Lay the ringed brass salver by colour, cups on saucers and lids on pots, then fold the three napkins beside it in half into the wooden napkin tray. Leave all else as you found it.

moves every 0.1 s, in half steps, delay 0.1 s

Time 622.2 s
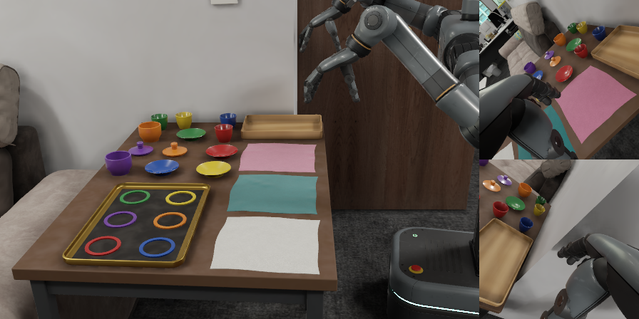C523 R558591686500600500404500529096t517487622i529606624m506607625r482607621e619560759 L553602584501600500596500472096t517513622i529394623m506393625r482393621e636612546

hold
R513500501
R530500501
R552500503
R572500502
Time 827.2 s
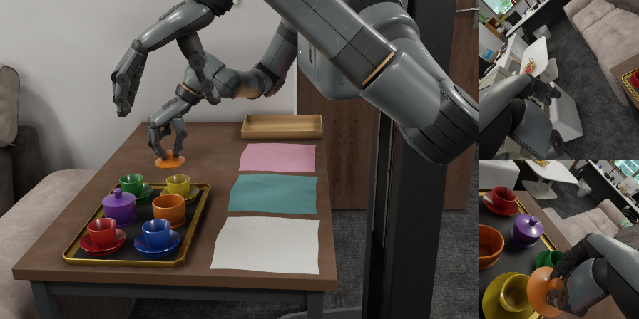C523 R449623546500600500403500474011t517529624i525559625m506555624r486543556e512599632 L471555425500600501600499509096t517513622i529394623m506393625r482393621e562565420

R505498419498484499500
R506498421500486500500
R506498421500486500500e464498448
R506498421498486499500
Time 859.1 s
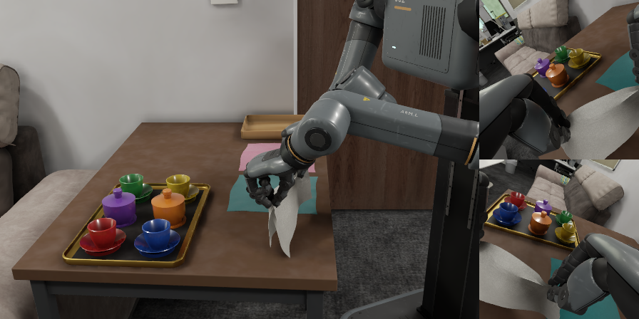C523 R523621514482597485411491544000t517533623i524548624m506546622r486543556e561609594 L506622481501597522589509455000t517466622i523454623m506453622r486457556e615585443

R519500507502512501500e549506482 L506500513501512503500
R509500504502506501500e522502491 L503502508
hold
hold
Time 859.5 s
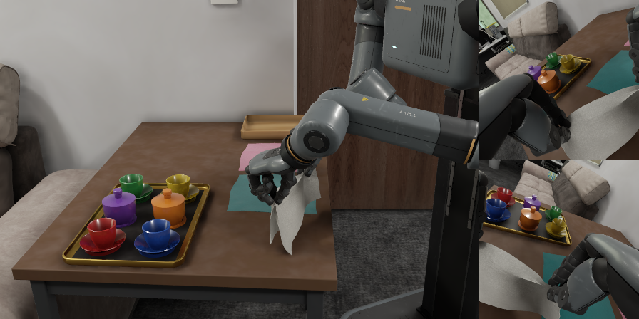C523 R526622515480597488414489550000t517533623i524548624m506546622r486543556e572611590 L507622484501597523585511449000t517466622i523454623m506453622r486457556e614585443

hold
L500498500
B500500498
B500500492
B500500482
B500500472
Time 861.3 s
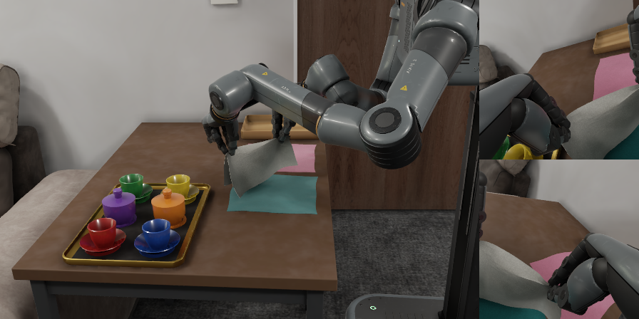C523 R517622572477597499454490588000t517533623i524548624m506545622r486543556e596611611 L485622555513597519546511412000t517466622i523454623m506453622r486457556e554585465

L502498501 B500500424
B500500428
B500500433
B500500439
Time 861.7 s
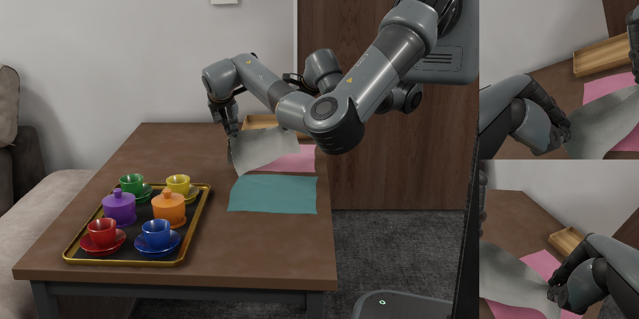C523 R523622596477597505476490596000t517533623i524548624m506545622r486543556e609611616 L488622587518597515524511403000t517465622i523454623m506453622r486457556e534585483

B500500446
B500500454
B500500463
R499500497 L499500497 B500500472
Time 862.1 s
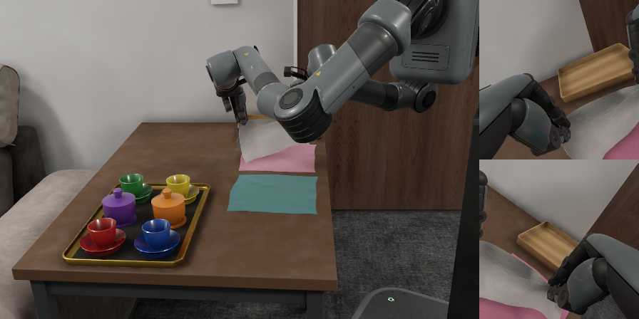C523 R531622612478597508492490599000t517533623i524548624m506545622r486543556e619611617 L495622609520597512507511401000t517465622i523454623m506453622r486457556e523585499

L499500497500498500500 B500500481
L499500497 B500500490
L499500497
hold
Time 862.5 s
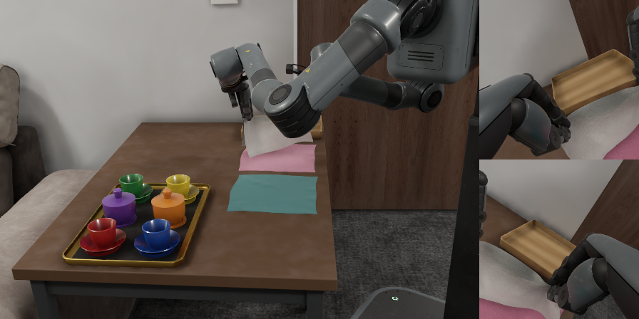C523 R534622618479597510499490599000t517533623i524548624m506545622r486543556e622611617 L498622617521597511502511401000t517465622i523454623m506453622r486457556e519585505

hold
hold
hold
hold
hold
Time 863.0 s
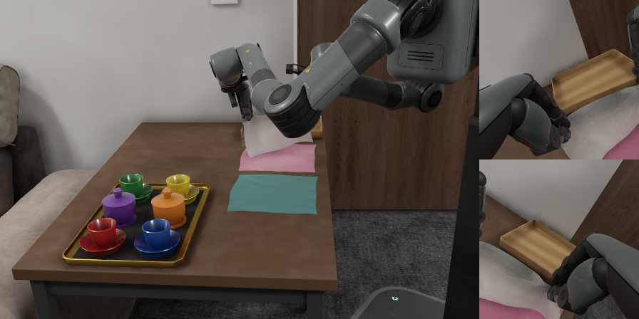C523 R534622618479597510499490599000t517533623i524548624m506545622r486543556e622611617 L498622617521597511502511401000t517465622i523454623m506453622r486457556e519585505

R502504505 L503506508500502500500
R506512513500504500500 L506512517500504500500
R513522522500508500500 L511520532498506499500
R517528530498510499500 L515528544498510499500
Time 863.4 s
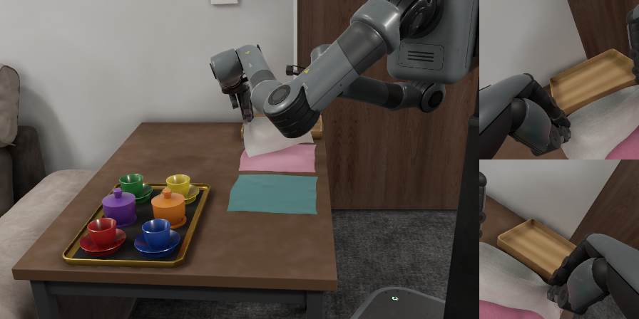C523 R535623619479597510501490599000t517533623i524548624m506545622r486543556e623611618 L499624619521597510500511401000t517465622i523454623m506453622r486457556e519585507

R515530534497510501500 L516530549497510501500
R516530538497510501500 L517530551499510502500t501492497i500505498
R515528540500508500500 L515528551500508500500
R512524541500506500500 L513524550498506499500
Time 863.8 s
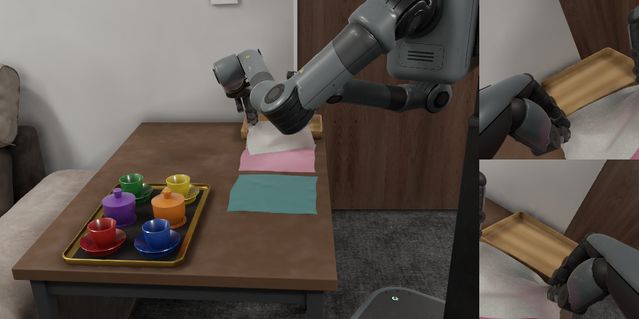C523 R539630627480597510508491599000t517533623i524548624m506545622r486543556e628612619 L502630630522597507492509401000t517465622i523454623m506453622r486457556e518587518

R510522547 L511520551t500493498i500504498
R509518550497502501500e519500524 L510518553499502502500t501492498i500505498
R510516553e517498528 L509518555t500493498i500504498
R509516555 L507516554t501492498i500505498
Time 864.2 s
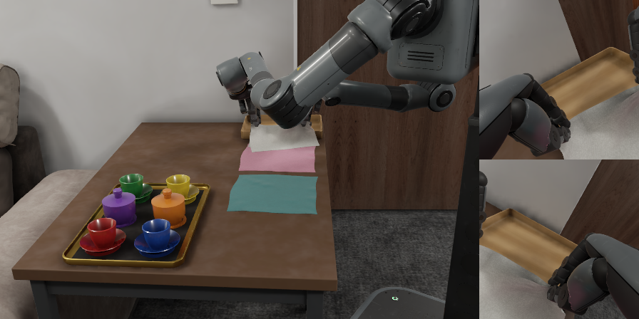C523 R541635638480597510510493599000t517533623i524548624m506545622r486543556e633612623 L505635642522597505489508401000t517465622i523454623m506453622r486457556e518588529

R507516554 L507514554500500500500
R507516554 L507514554t501493498i500503499
R507514554 L507516554t501490497i500504498m500502499
R507514556 L507516556t501487496i500506497m500503498
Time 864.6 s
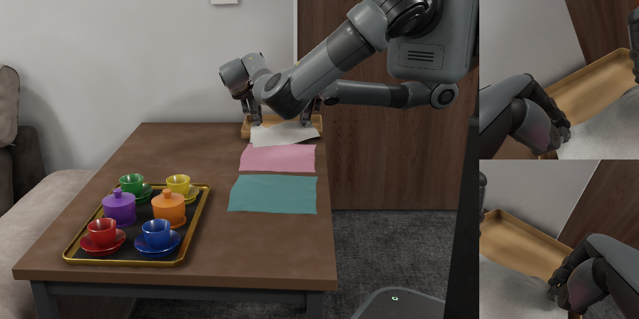C523 R542638650480598509510493599000t517533623i524548624m506545622r486543556e636612628 L506638654522597505489507401000t517466622i523455623m506453622r486457556e519587542

R509514557 L507514556t502485495i499508497m500505498
R507516554e512494524 L507514554t502483494i499509496m500506497
R507516554e512494526 L505514553499498502500t502481492i499511495m500507496
R506514552e509494522 L506514552t502480492
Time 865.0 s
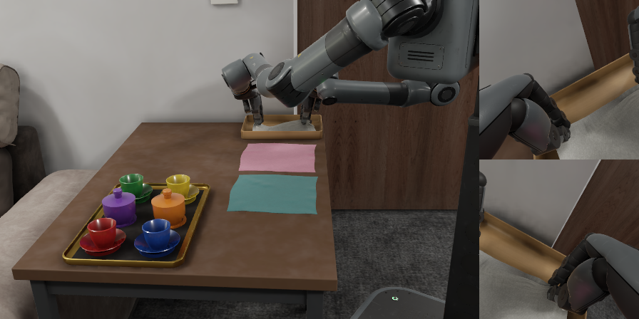C523 R544642662480598509510493599000t517533623i524548624m506545622r486543556e639611632 L508642666522597505489507401000t517465622i523455623m506453623r486457556e522584556

R506510541 L504510540m500508495
R503506527 L503506527
R502502511 L499502513t502482493i499509496m500506496
Lt501490497i500505498m500503499
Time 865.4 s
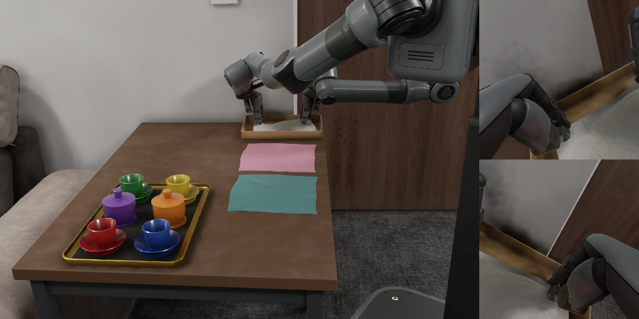C523 R545644670480598509511493599000t517533623i524548624m506545622r486543556e641610636 L509644674521598504489507401000t517465622i523456623m506453622r486457556e527579567

Lt501493498i500503499m500502499
hold
Ri499487494 Lt501493498m500501499
R500500500498502499500t502518494i500495498m500499499r500499502 L500502500t500497499i500497501m500496501r500501502
R498500499t500503498i501509501m500513501r500497506 L501502498t500504500i501490501m500486502r500501505
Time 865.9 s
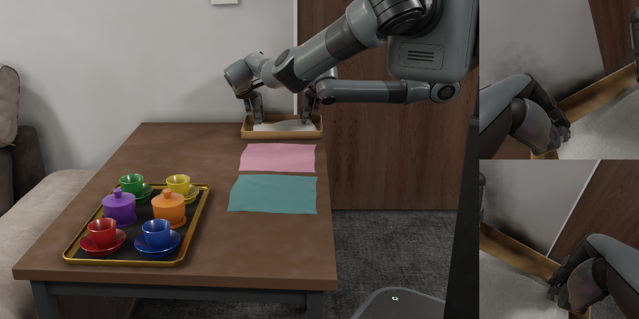C523 R545644670480598510510492599000t517533623i524547624m506545622r486543556e641610636 L508644674521598505490507401000t517465622i523455623m506453623r486457556e527579568

Rt500493500i501515500m500522502r500499507 L503500499501502498500t500509501i502480502m500481502r500500507
Rt499490501i502519501m500521503r500500507 L500498500i502480500m500483501r500500507
R502498501i502517500m500514502r500500506 L499496502500500500500r500501505
R502496501t500495501i501509500m500508501 L500496500r500502504
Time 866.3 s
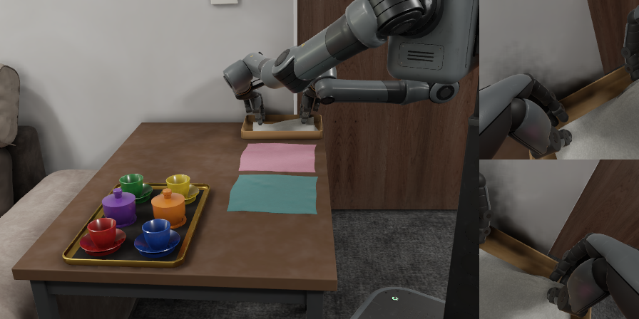C523 R544644670480598509511493599015t517530623i525560624m506562623r487541563e640610636 L508644674522597505489507401018t517472623i525438625m506436624r487458563e527579568

R502494501t500499500i500502500m500506501r500499502 L500496500i500498500m500497500
R500490500 L500492500t500501500m500499500
R500486500 L501486498
R499480497m500499500 L500480496
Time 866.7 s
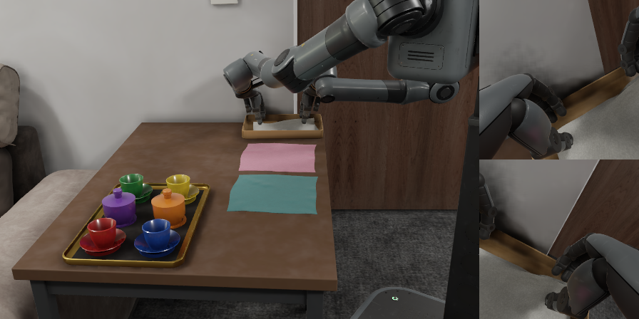C523 R545643670480598509511493599028t517525624i525568625m506571625r487540567e640610636 L508643674522597505489507401026t517474623i525432624m506431624r487460567e527579568

R500476494m500497500 L498476493499500502500
R502474490499500497500 L497474492500500504500
R501470485 L495470485
R500468477500500496500 L494468476501500503500
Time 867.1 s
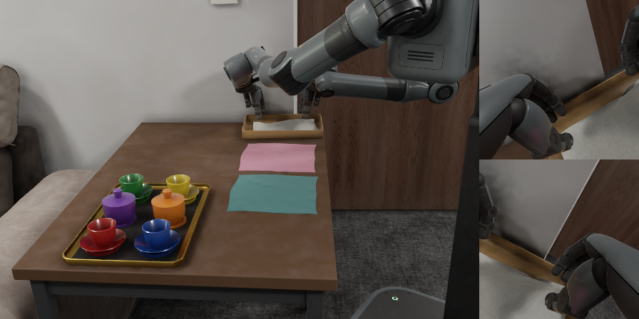C523 R545638669481598509511494599027t517525623i525568625m506569625r487540567e639610636 L508638673520598505489507401026t517474623i525432624m506431624r487460567e524580564

R498470465500500496500 L494470466501500503500
R497474456500500496500 L492472459500500504500
R498476450500500496500e482502491 L491478450
R497480445500500496500 L491482445499500502500
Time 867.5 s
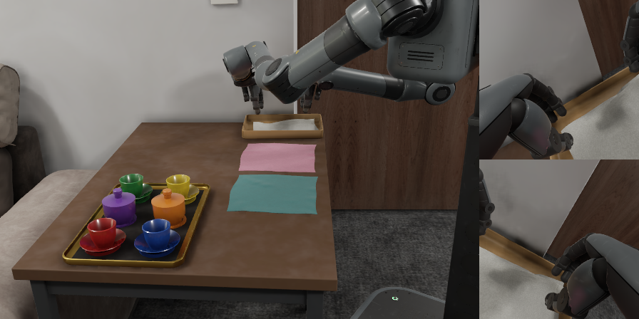C523 R545631662484598508511494599027t517525623i525568625m506568625r487540567e636611634 L506631666517598505489507401026t517474623i525432624m506431624r487460567e520582555

R496486447500500496500 L491486450499500502500
R496492454 L493490457500500504500
R498496467499500497500 L496496466
R500498478 L498498478
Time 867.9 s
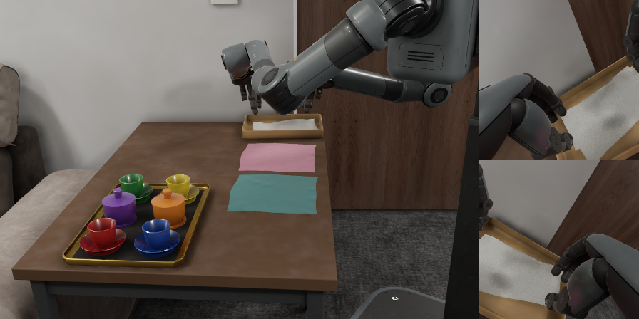C523 R544628650486599508511493599027t517525623i525568625m506568625r487540567e633611630 L504628655515599506489507401026t517474623i525432624m506431624r487460567e517585543

L497498490
R501500498
R500500500
hold
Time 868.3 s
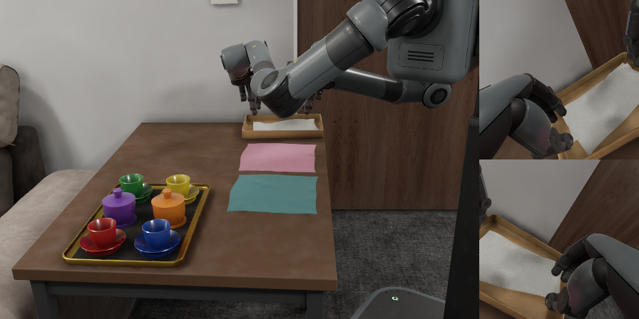C523 R544628648487599508511494599027t517525623i525568625m506568625r487540567e632611629 L504628652514599506489507401026t517474623i525432624m506431624r487460567e517585540

Li500499500
Lt515496501i501489501m500495502r500500501
Lt539476493i503464498m500478505r500501515
Lt550456477i506444487m500445498r499474546
Lt537442461i506441474m500433485r494424547
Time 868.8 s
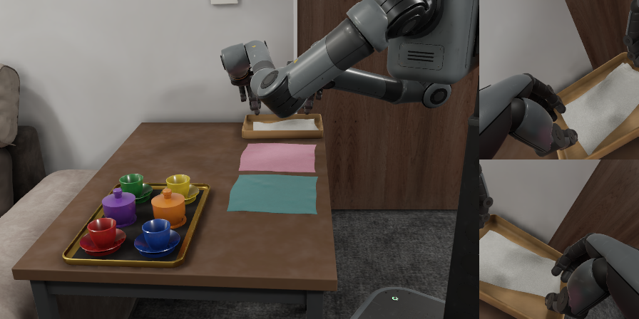C523 R544628648487599508511494599027t517525623i525568625m506568625r487540567e632611629 L504628652514599506489507401031t533470624i527420626m506425627r487461570e517585540

Lt504441456i505460475m500445479r492402519
Lt489461470m500471482r492417485
Li500496497m500489491r497468485
Lt494498500i499512511m500501500r499493494
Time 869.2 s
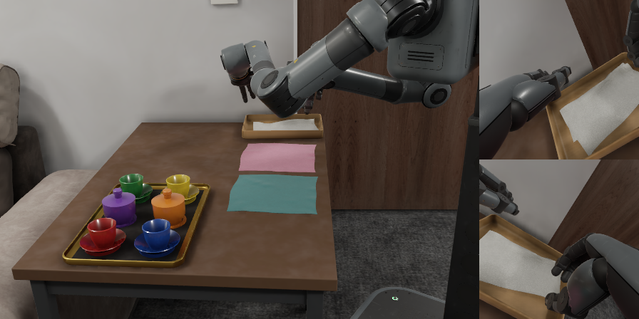C523 R544628648487599508511494599027t517525623i525568625m506568625r487540567e632611629 L504628652514599506489507401028t566403578i533361600m506356610r480369609e517585540

Lt497514509i495541526m500535516r503524514
Lt491528513i492572526m500584505r506567512
Lt479541509i492578513m500594471r508592479
Lt469544499i495557500m500566454r506573454
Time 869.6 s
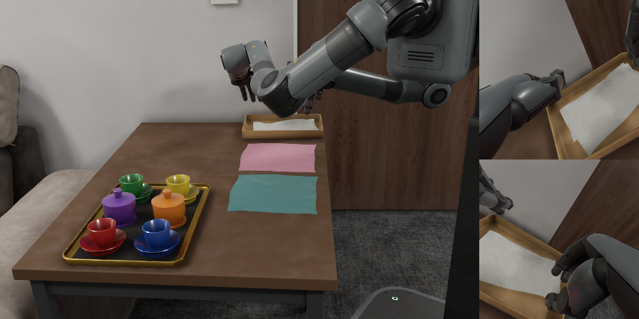C523 R544628648487599508511494599027t517525623i525568625m506568625r487540567e632611629 L504628652514599506489507401000t557410583i529396624m506390624r481387617e517585540

Lt475531495i498527496r502534452
Lt483519494
Lt489508493i500497501m500501494r500500492
L502502501t490506496i501492503m500500496r500500497
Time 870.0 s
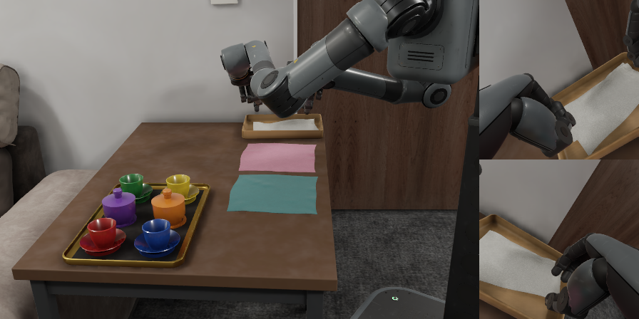C523 R544628648487599508511494599027t517525623i525568625m506568625r487540567e632611629 L504628652514599506489507401000t535451587i523460621m506456579r487460570e517585540

L506514500496500500500t491504494i501489505
L511528500493500502500t492504495i501487505
L515542499490500505500t492504494
L518556498487500506500t492505495
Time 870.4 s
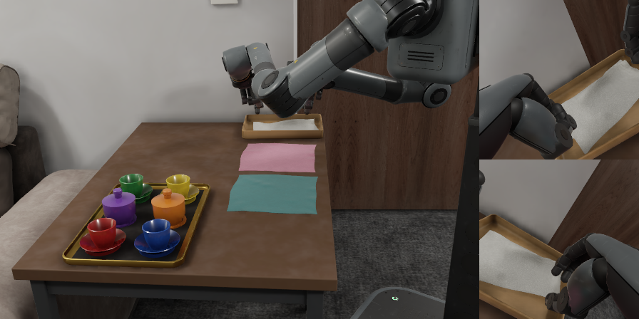C523 R544628648487599508511494599027t517525623i525568625m506568625r487540567e632611629 L505631652514599503489504401000t534454586i522466618m506456575r487460567e518586541

L514554497490500505500t493506494i501482508e507504511
L509548499494500504500t493506495i501487507
L504536500t493506494i502481509
L503528499t494507494i502481509
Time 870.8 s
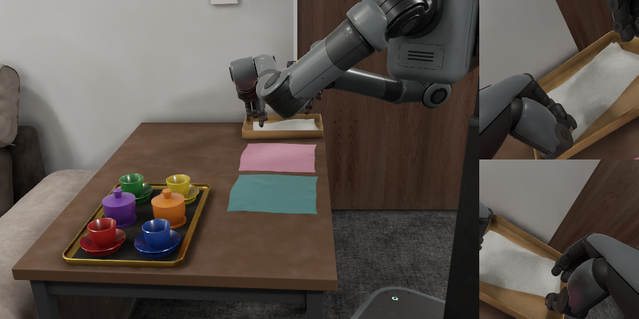C523 R544628648487599508511494599027t517525623i525568625m506568625r487540567e632611629 L508642651510599495489497401000t535454586i522468616m506456575r487460567e520587543

L500514500t494507495i502480509
L500504500
Lt494507495
Li501483507
hold
L498500499t494506494i502480509
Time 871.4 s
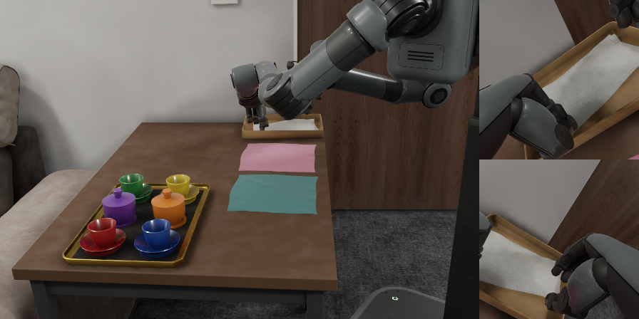C523 R544628648487599508511494599027t517525623i525568625m506568625r487540567e632611629 L508646651510599495489497401000t535455585i522468617m506456575r487460567e521588544

L497502501500498500500
Lt495504495
Lt498501498i500497501
Lt498500498i500501500
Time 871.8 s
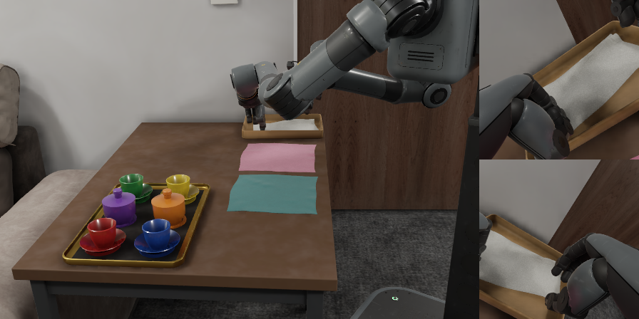C523 R544628648487599508511494599027t517525623i525568625m506568625r487540567e632611629 L508646651510599496490497401000t530459581i524450625m506456575r487460567e521588544

Li500502499
Lt497499498i500503499
Li500502499
Lt498498498i500501500
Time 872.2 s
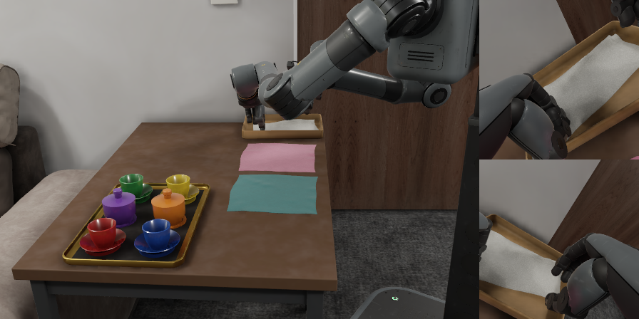C523 R544628648487599508511494599027t517525623i525568625m506568625r487540567e632611629 L508646651510599495490497401000t527459582i524451624m506456575r487460567e521588544

Lt498498499
hold
Lt499499499
hold
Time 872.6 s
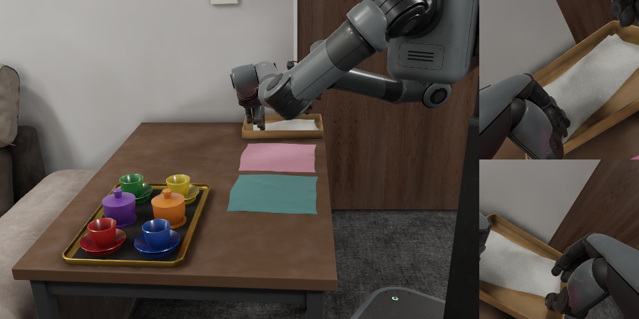C523 R544628648487599508511494599027t517525623i525568625m506568625r487540567e632611629 L508646651510599495490496401000t524457581i524452624m506456575r487460567e521588544

L500500496
L500500489500502500500t499499500i500501500
L500500489
L500502494
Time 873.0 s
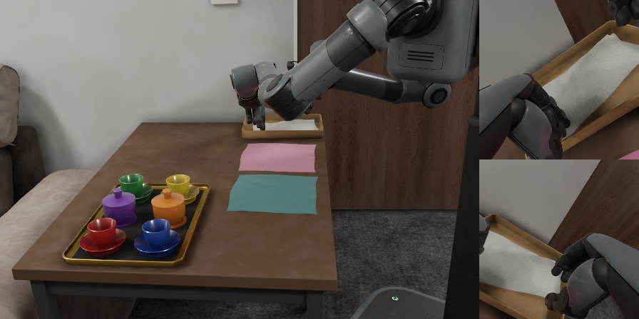C523 R544628648487599508511494599027t517525623i525568625m506568625r487540567e632611629 L508646650510599495489497401000t524457581i524453624m506456575r487460567e521588543

L499504497
hold
hold
Li500501500
L500502500
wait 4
L498500499i500499500
hold
hold
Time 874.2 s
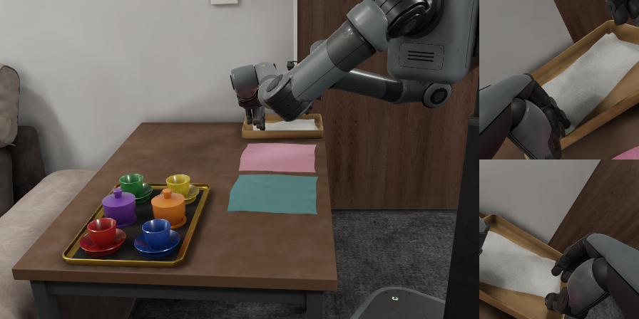C523 R544628648487599508511494599027t517525623i525568625m506568625r487540567e632611629 L508647650510599495489496401000t523457581i523453624m506456575r487460567e520588542

hold
Li500498501
L500500504
L500502506
L498502510i500499500
